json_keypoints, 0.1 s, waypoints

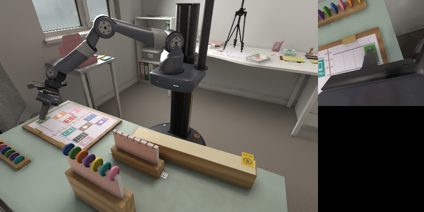R 662 -415 808, 62 0 -79, 0 -100 0, 0. Base. Camera 977 421 1293, -74 -41 -53, -48 88 -1
{"arm": {"points": [588.2, -414.5, 902.6, 662.3, -404.6, 808.1, 662.2, -424.6, 808.1]}, "base": [0.0, 0.0, 0.000]}

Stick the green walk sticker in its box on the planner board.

{"arm": {"points": [591.2, -414.5, 902.3, 665.7, -404.5, 808.3, 665.6, -424.6, 808.2]}, "base": [-0.2, -0.8, 0.000]}
